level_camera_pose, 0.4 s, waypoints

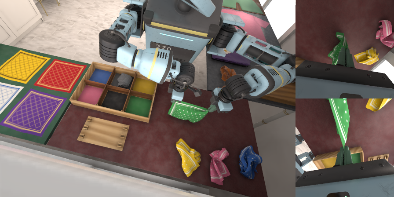R 188 599 354, 2 100 1, -22 2 -97, 2. L 389 603 308, 0 100 -1, 4 -1 -100, 2. Base. Camera 793, 7 86 51, 100 -9 0
R547650338502600501478502403002 L597651327500600499504499400002 B500500500

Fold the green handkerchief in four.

R545657332502600501478501403000 L596658320500600499498499400000
